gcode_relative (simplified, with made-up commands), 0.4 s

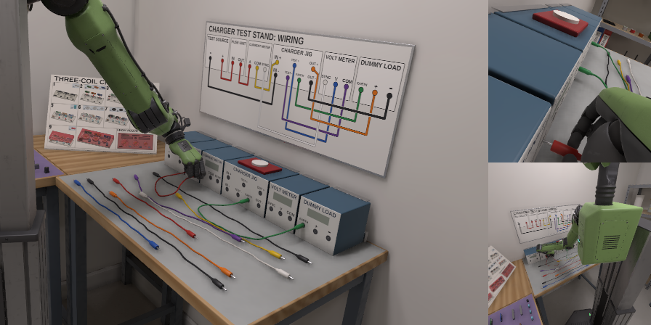R 332 -538 31, 7 -23 -97, -90 -42 4, 1, tips 18 35 106, 19 57 108, 7 44 65, -10 42 58. Base. Camera -974 -258 536, 90 -30 -31, -29 -95 11

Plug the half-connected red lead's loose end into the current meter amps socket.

G91 G1 X3.2 Y-6.3 Z1.0 A0.0 B0.0 C0.0 S0.0
M100 (thumb) 1.1 8.3 -4.2
M100 (index) 1.7 -7.2 -5.1
M100 (middle) -1.0 0.0 0.1
M100 (ring) 0.0 1.0 -0.1
